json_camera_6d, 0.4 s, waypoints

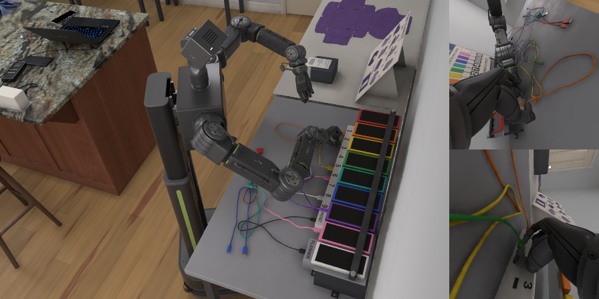R 485 -30 1848, 77 53 36, 28 -78 55, 5, tips 17 26 91, 17 49 92, 5 38 53, -8 36 47, -18 35 43. L 353 -218 1885, 45 66 60, 14 -72 68, 15, tips 14 -20 91, 14 -59 92, 6 -37 62, -8 -34 56, -17 -33 50. Base. Camera 1370, -11 -69 -71
{"right": {"position": [0.485, -0.030, 1.848], "rotation": [-0.576, 0.324, 0.751, 0.282, -0.783, 0.554], "gripper": 0.005, "thumb": [0.017, 0.026, 0.091], "index": [0.017, 0.049, 0.092], "middle": [0.005, 0.038, 0.053], "ring": [-0.008, 0.036, 0.047], "little": [-0.018, 0.035, 0.043]}, "left": {"position": [0.353, -0.218, 1.885], "rotation": [-0.884, 0.223, 0.412, 0.136, -0.719, 0.682], "gripper": 0.015, "thumb": [0.014, -0.020, 0.091], "index": [0.014, -0.059, 0.092], "middle": [0.006, -0.037, 0.062], "ring": [-0.008, -0.034, 0.056], "little": [-0.017, -0.033, 0.050]}, "base": [0.000, 0.000, 0.000]}

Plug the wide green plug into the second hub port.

{"right": {"position": [0.486, -0.026, 1.848], "rotation": [-0.608, 0.259, 0.751, 0.339, -0.770, 0.540], "gripper": 0.000, "thumb": [0.019, 0.039, 0.085], "index": [0.017, 0.036, 0.083], "middle": [0.005, 0.038, 0.053], "ring": [-0.008, 0.037, 0.046], "little": [-0.018, 0.035, 0.043]}, "left": {"position": [0.354, -0.218, 1.885], "rotation": [-0.884, 0.223, 0.412, 0.136, -0.718, 0.682], "gripper": 0.015, "thumb": [0.014, -0.020, 0.091], "index": [0.014, -0.059, 0.091], "middle": [0.006, -0.037, 0.062], "ring": [-0.008, -0.034, 0.055], "little": [-0.018, -0.033, 0.050]}, "base": [0.000, 0.000, 0.000]}
